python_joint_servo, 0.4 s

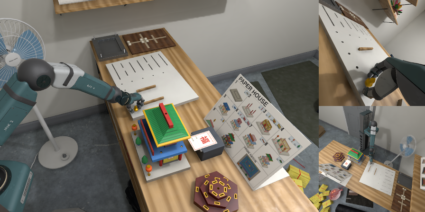R joints 48 49 92 -3 0, 512 -486 38, 5 -6 -100, 66 -75 8, 30, tips 15 24 124, 24 70 126, 7 70 125. Torso joints 611. Base. Camera -341 -527 928, 69 -7 -72, -9 -100 1
arm.servo_j([0.844, 0.857, 1.603, -0.044, 0.003])
arm.gripper.move(0.030)
arm.move_thumb(0.015, 0.024, 0.124)
arm.move_index(0.024, 0.070, 0.126)
arm.move_middle(0.007, 0.070, 0.125)
torso.move(0.611)
base.move(0.000, 0.000, 0.000)

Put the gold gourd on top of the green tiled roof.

arm.servo_j([0.844, 0.857, 1.603, -0.046, 0.003])
arm.gripper.move(0.020)
arm.move_thumb(0.015, 0.029, 0.124)
arm.move_index(0.024, 0.064, 0.126)
arm.move_middle(0.007, 0.065, 0.125)
